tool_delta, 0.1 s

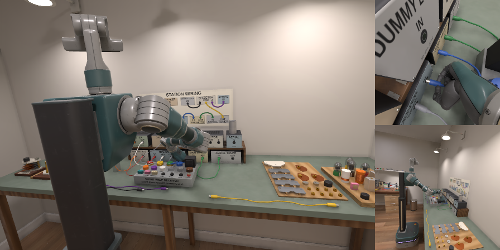R -94 503 1167, -25 78 57, 91 39 -14, 1, tips 15 35 105, 18 58 108, 6 46 62, -10 43 56, -22 42 51. Base. Camera 529, -1 21 98, 100 6 0

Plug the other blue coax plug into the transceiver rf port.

R498499499500500500499t506524484i506476482m500500500r500500500l500500500
